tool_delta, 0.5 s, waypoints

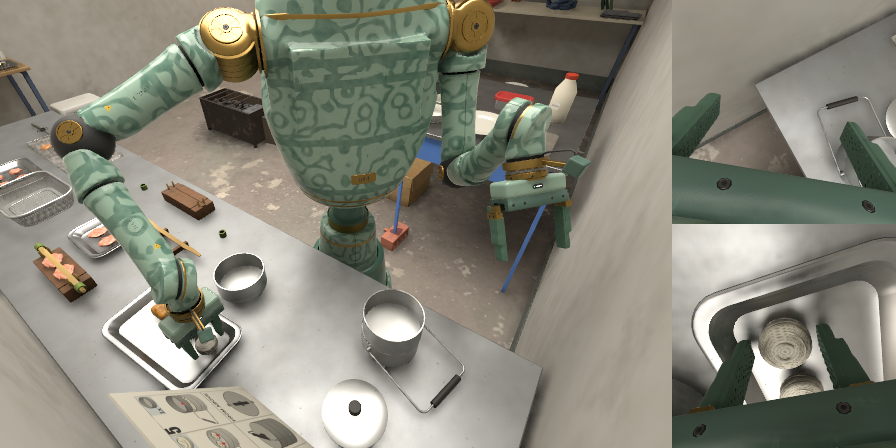R -298 676 394, 0 100 1, -59 1 -81, 58. L 331 430 422, 14 82 -55, -97 1 -23, 110. Base. Camera 699, -2 66 75, 100 2 0

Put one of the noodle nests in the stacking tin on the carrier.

R500500506500500500484 L500500500
